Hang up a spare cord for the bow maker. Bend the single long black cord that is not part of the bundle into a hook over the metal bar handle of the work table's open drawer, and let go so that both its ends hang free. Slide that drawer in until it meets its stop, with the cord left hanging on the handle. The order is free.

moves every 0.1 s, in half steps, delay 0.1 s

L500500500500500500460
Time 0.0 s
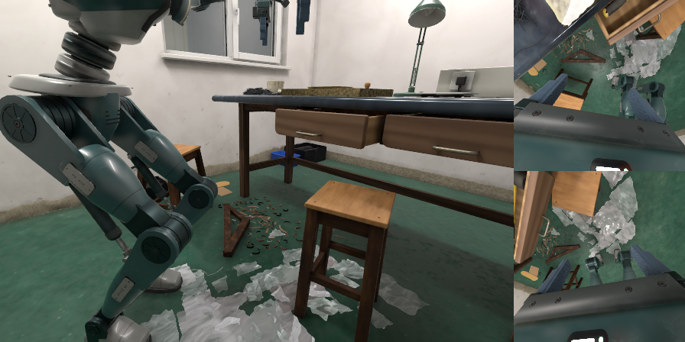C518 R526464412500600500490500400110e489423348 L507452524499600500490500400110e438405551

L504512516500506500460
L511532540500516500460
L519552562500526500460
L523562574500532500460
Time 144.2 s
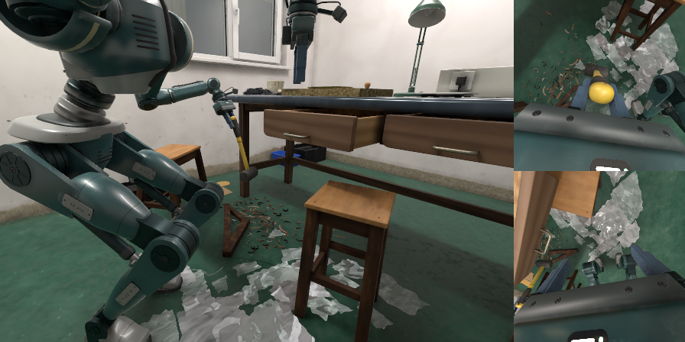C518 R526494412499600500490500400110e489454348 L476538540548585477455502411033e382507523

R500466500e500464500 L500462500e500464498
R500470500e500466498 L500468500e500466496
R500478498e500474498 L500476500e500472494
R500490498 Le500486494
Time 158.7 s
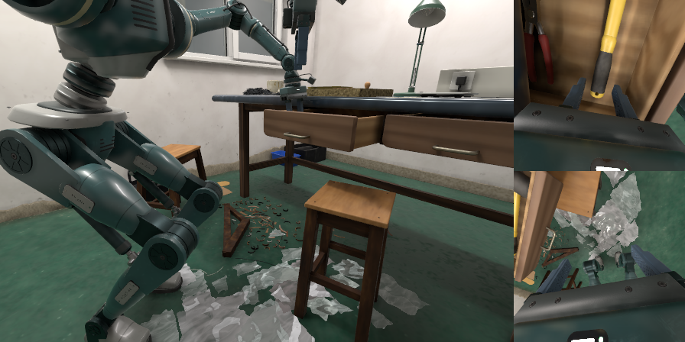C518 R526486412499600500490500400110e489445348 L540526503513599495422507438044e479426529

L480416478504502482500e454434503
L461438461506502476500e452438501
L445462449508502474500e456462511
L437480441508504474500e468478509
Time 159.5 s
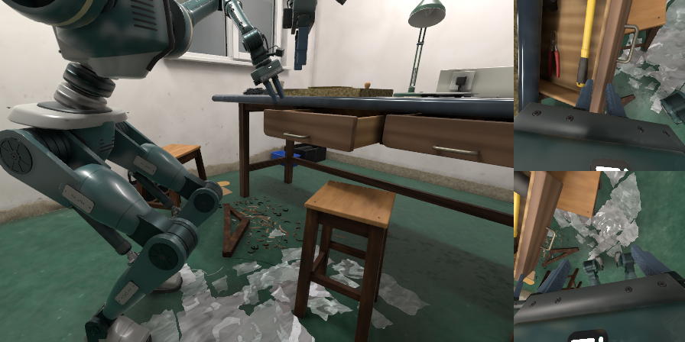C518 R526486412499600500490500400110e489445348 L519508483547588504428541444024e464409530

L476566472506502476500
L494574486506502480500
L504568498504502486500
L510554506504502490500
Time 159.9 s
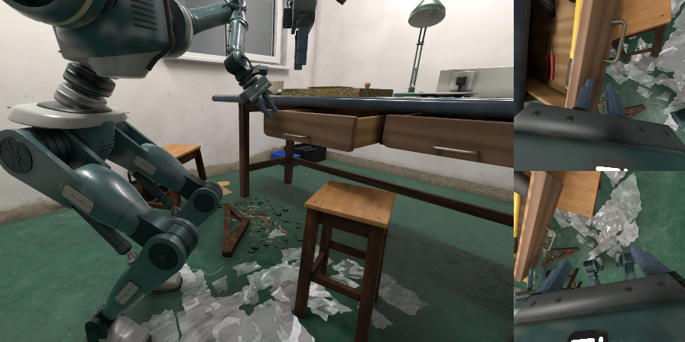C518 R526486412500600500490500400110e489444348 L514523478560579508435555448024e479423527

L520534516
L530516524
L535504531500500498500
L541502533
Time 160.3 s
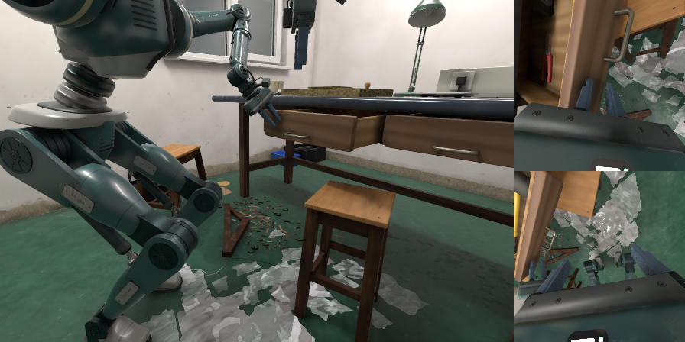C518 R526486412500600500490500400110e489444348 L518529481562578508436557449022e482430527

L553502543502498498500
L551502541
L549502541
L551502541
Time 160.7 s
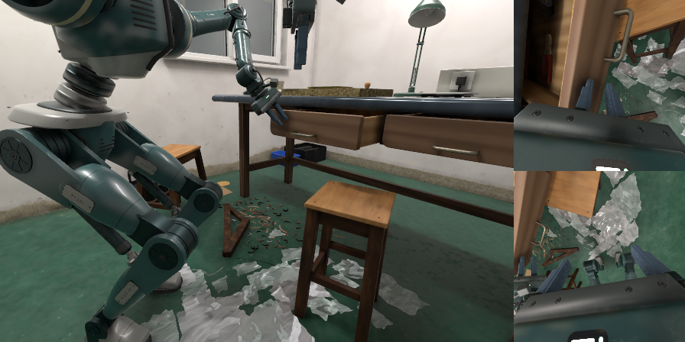C518 R526486412500600500490500400110e489445348 L526529488563577508436558449022e479429530

L551504541
L549504541
L549504541
L549504541
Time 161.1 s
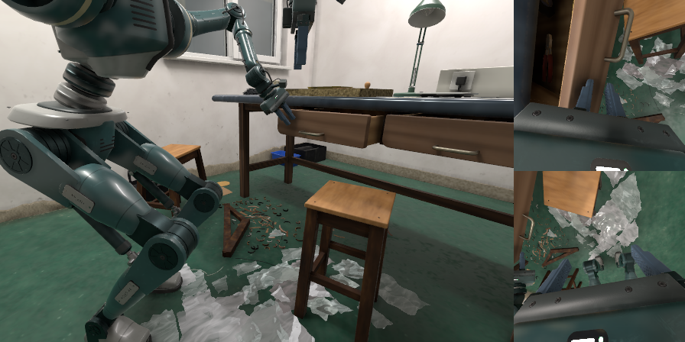C518 R526486412500600500490500400110e489445348 L535529495563577508436558449023e477428531

L549504541
L549504541e506494492
L545504539
L539504535
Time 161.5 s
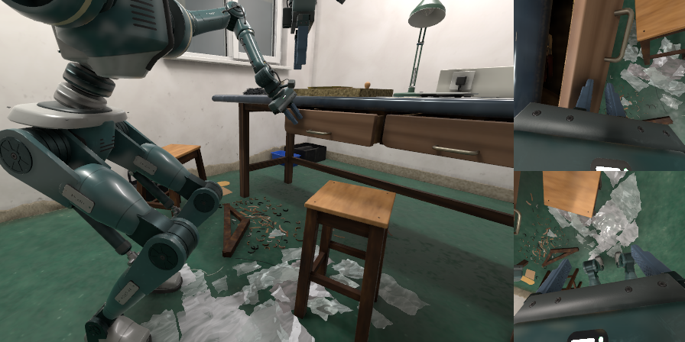C518 R526486412500600500490500400110e489444348 L543529502563577508436558449023e477427531

L530504526
hold
hold
hold
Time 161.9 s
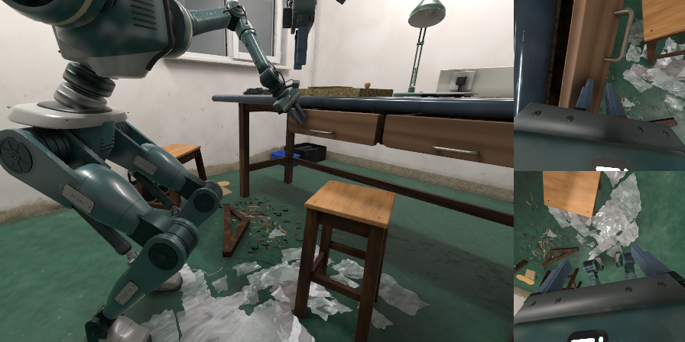C518 R526486412500600500490500400110e489444348 L547529504564577508436558449023e478427530

L510504510
L514504512
L518504516
L518504516
L518504516
L518504516
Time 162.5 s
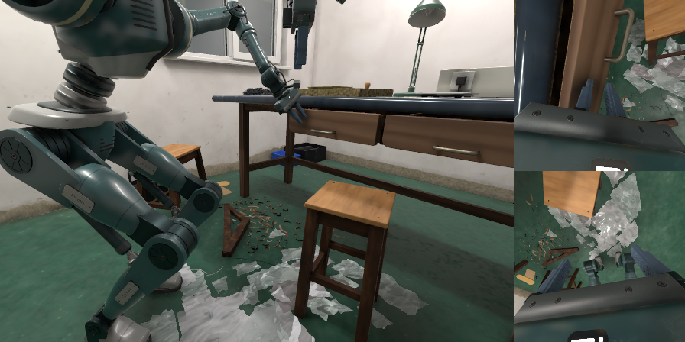C518 R526486412500600500490500400110e489444348 L548529505563577508436558449023e478427530

L518504516
L518504516
L518504516
L518504516
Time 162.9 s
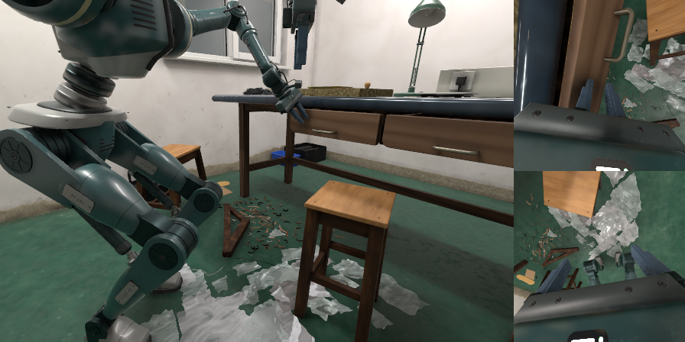C518 R526486412500600500490500400110e489444348 L550529507563577508436558449022e478427530

L518504518
L522506520502498500500
L502504502500500500500
hold
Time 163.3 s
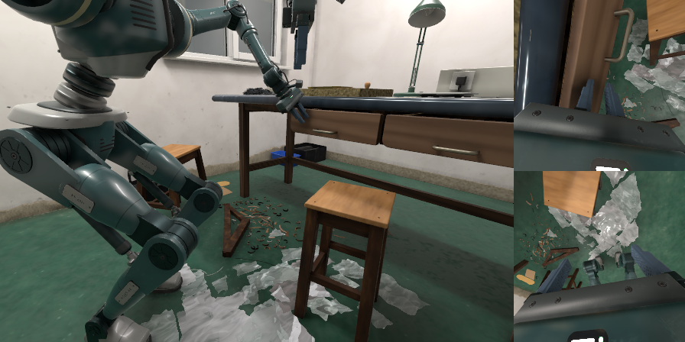C518 R526485412500600500490500400110e489444348 L550529507563577508436557449021e479426529

L502504502500498500500
hold
hold
hold
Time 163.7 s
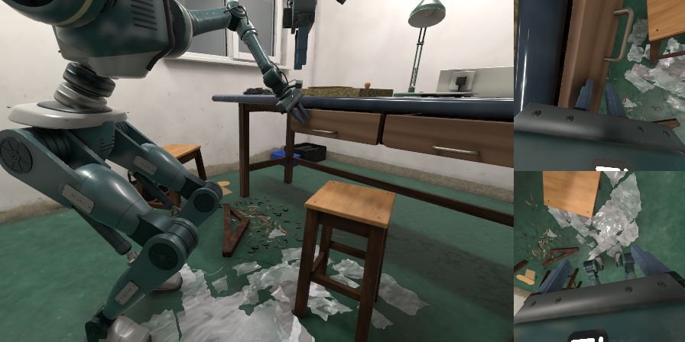C518 R526486412500600500490500400110e489444348 L550529507563577508436558449024e478427530

L480498486502500500500
L455492467
L433486461500500504497
L417488469498502510500
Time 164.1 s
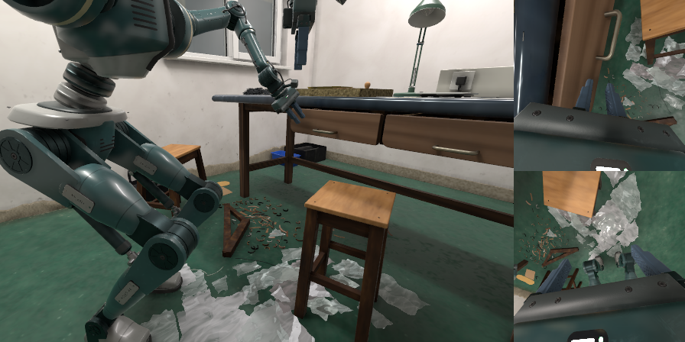C518 R526486412499600500490500400110e489444348 L543528503563577509436558450024e477426531

L410498497496508518500e460466519
L410508526496512526500
L411514543495514532500
L413514549493514532500
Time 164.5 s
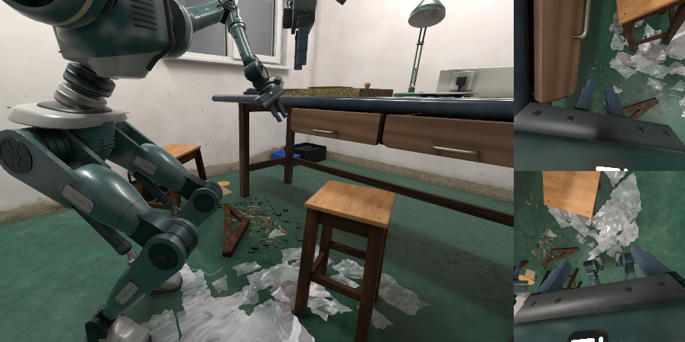C518 R526486412499600500490500400110e489445348 L524528504551586503425546453021e469420534

L419512549494512530500
L425512545496512528500
L439508537498510524500
L458504527498506518500
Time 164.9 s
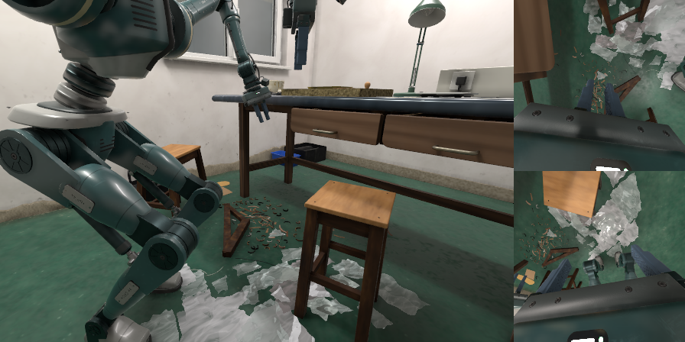C518 R526486412499600500490500400110e489445348 L507530514532595495413527458021e464409531

L478502516
hold
hold
hold
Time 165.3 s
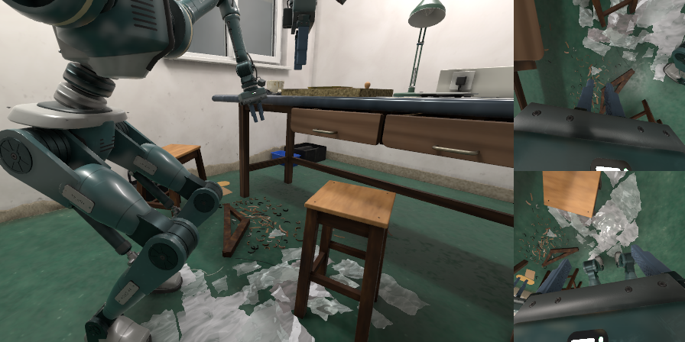C518 R526486412500600500490500400110e489445348 L502530516526596493411522459021e465406528

hold
hold
L500502500500502500500
hold
L500502500
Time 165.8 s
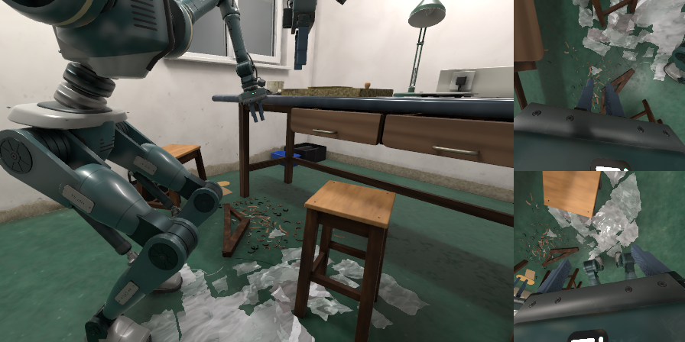C518 R526486412500600500490500400110e489445348 L502530516526596493411522460021e465406528

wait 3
L500502500
L500506502
L500510504502500498500
L500516506504502496500
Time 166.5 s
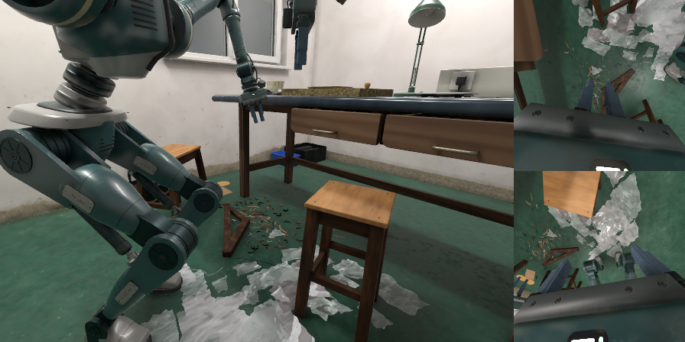C518 R526486412500600500490500400110e489445348 L502531517527596494411522460021e465407528

L498522506504502496500e481532540
L496526510504500494500e475542548
L492532510506500494500e471550552
L488536510506502498500e465558551
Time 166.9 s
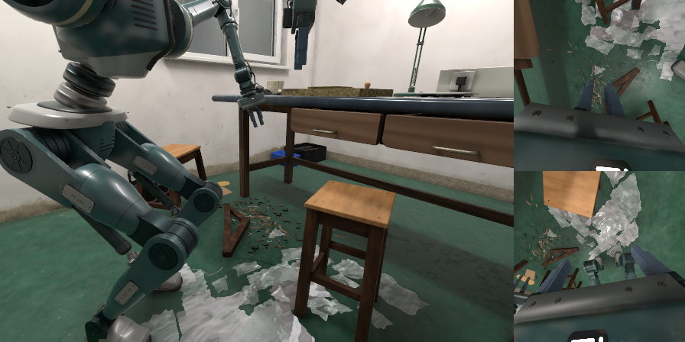C518 R526486412500600500490500400110e489444348 L502536518530595496411527462021e462413536

L482540510508502500500e459566551
L476544508508500502500e457574549
L470546505508500504500e453578545
L464548503508502508500e447586539
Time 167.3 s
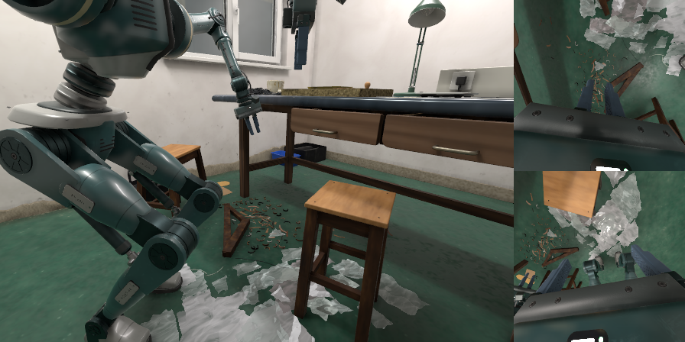C518 R526486412500600500490500400110e489444348 L498545520530595501411528465021e453428547

L460548497506502510500e443586533
L456548491506502512500e442588527
L452546487504504516500e444588515
L448542483502504518500
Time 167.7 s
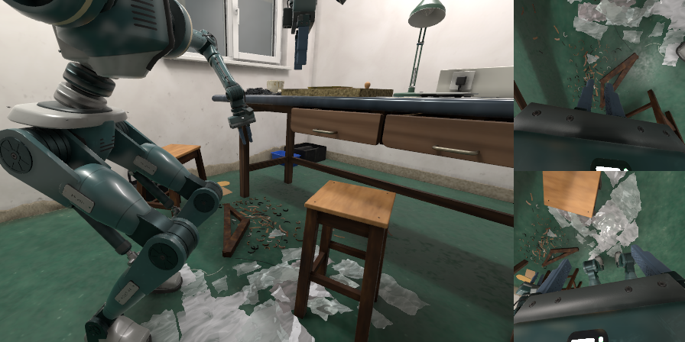C518 R526486412500600500490500400110e489444348 L489556519522597505408523468021e441447554

L450538479500504518500
L452534475498506518500e454572495
L456528473496506516500e454566491
L460522475496506514500e462554489
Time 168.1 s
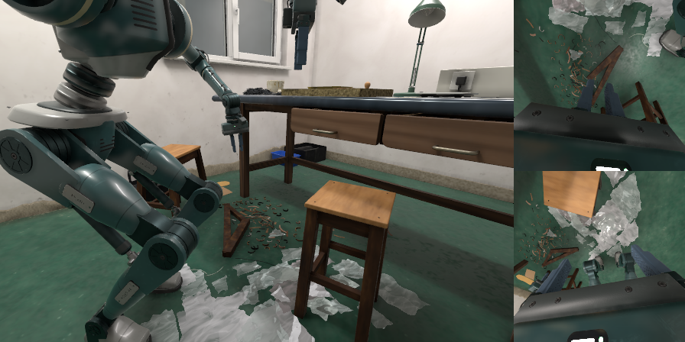C518 R526486412499600500490500400110e489444348 L478564514509600503405510472021e430464555

L468518477496506512500e472542490
L476514482496504510500e480534490
L484508488498502508500e486522494
L492504494e494512496
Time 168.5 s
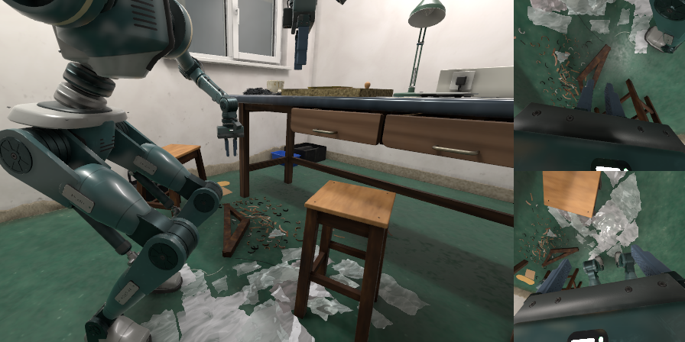C518 R526486412500600500490500400110e489444348 L472567509501600500403501475021e423474552

Le498504498
hold
hold
L502512498500512498500
L504522496502522498500
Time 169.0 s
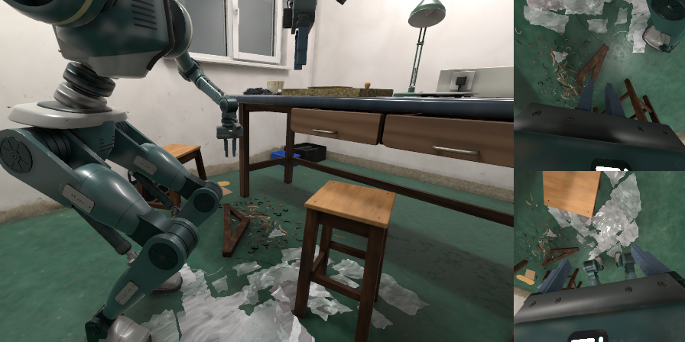C518 R526486412500600500490500400110e489444348 L471567509500600500403500475021e423475552

L504530494504530498500
L504536492504534498500
L506538492504534496500
L506536492504536496500
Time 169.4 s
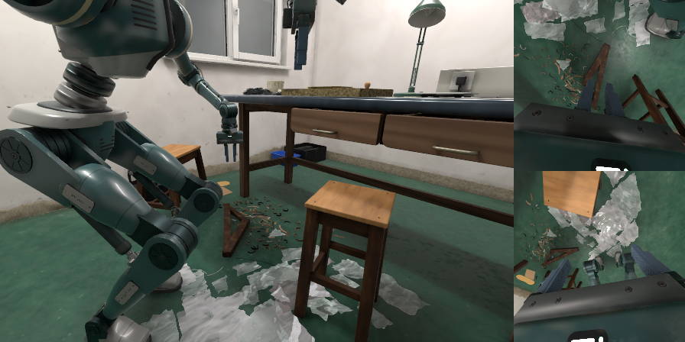C518 R526486412500600500490500400110e489444348 L472574508502600502400502496021e422481549

L506536492504536496500
L506536492504534498500
L506536492504534498500
L506536492504536496500
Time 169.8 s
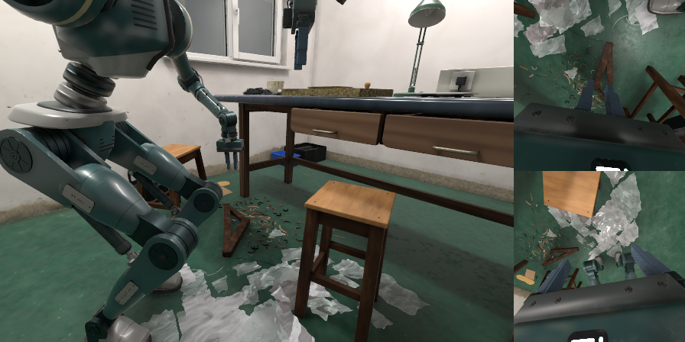C518 R526486412500600500490500400110e489444348 L473582506505600504403504523021e423488546

L506536492504536496500
L506536492504534496500
L506536492504534496500
L506536492504536496500
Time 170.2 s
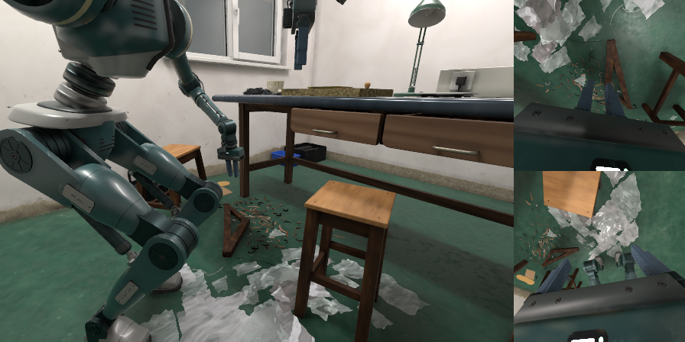C518 R526486412500600500490500400110e489444348 L475590504510599505413506548021e424493543

L506536492504536498500
L504536492504534498500
L506536490504534496500
L506536492504536496500
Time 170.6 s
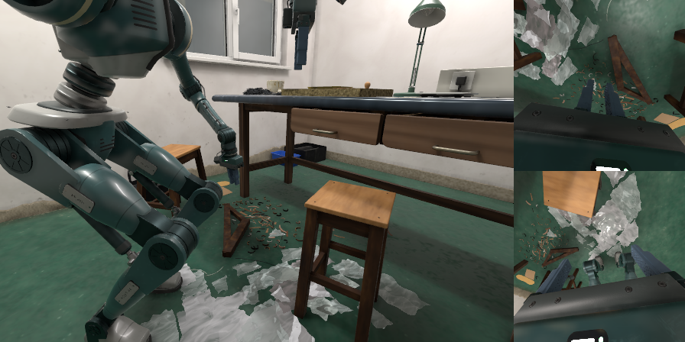C518 R526486412500600500490500400110e489444348 L476598503513599505429506570021e426498540

L506536492504536496500
L506536492504534496500e504522482
L506538490504534498500
L506536490504536498500
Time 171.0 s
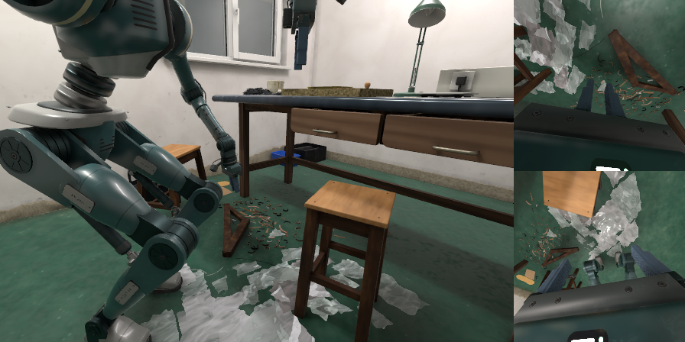C518 R526486412500600500490500400110e489444348 L477606501518598504451506587021e428502536

L506536490504536496500
L506536492504534496500
L506536490504534496500
L506534492504536496500
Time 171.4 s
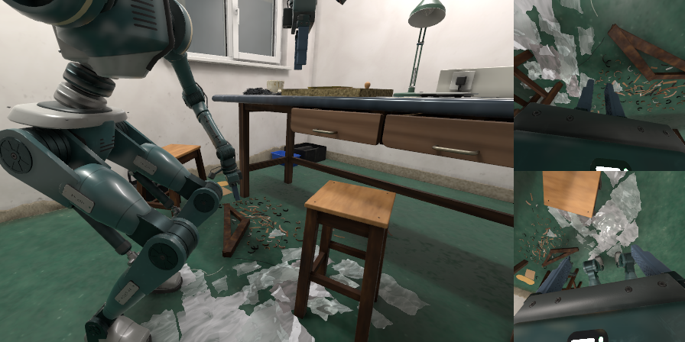C518 R526486412500600500490500400110e489444348 L479615499521598502476503597021e431506532

L504534490504534498500
L504532492504530498500
L504526492502524498500
L504518496502518498500
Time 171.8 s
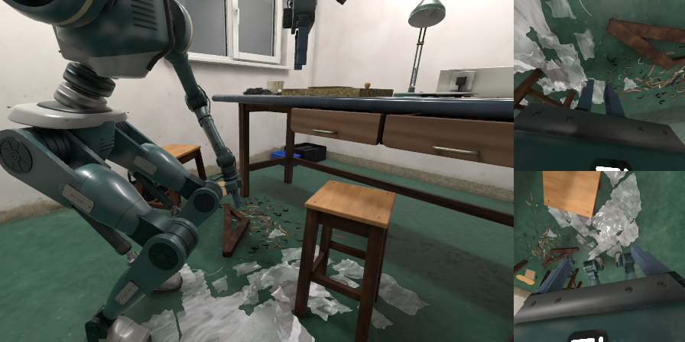C518 R526486412500600500490500400110e489444348 L480622497523597499502501600021e434509528

hold
L500502500500502500500
hold
hold
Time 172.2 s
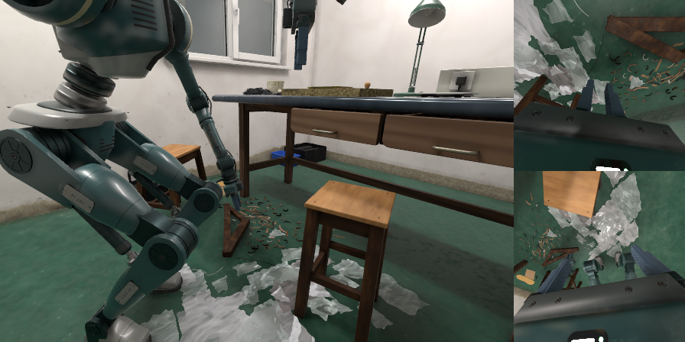C518 R526486412500600500490500400110e489444348 L480625496524597498510500600021e436510527

hold
R500506500e500506500 L500506500e496508500
R500516500e500516500 L500516500e496518500
R500528500e500528500 L500528500e498528500
R500538500e500538500 L500538500e500538498
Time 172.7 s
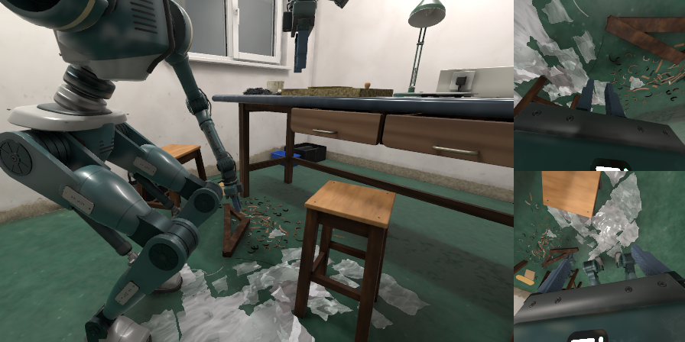C518 R526488412500600500490500400110e489446348 L480627496524597498510500600021e435512526

R500548500e500546498 L500548500e502544494
R500550500e500546498 L500550500e502546492
R500544500e500540500 L500544500e502542496
R500540500e500538500 L502540498e500540500
